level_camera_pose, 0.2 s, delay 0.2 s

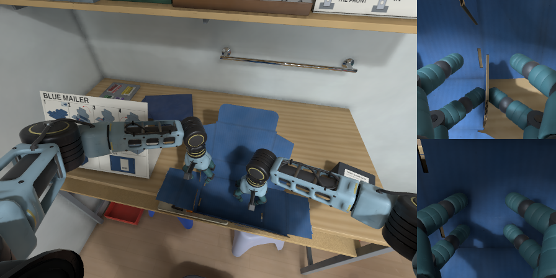R 147 648 290, 1 100 4, -97 0 25, 35, tips 19 -25 131, 19 26 131, -19 26 131, -19 -26 131. L -27 597 352, 7 100 -1, -94 7 34, 43, tips 19 30 131, 19 -30 131, -19 -8 126, -19 7 127. Base. Camera 1496, 0 75 66, 100 0 0
R537662322501600504403500525035t500500500i500500500m500500500r500500500 L493649338507600499406507534043t500500500i500500500m500500500r500500500 B500500500

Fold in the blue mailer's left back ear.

R537664322501600505403500525034t499502501i500501501 L495655330500600501403500525043m500505498r500494498
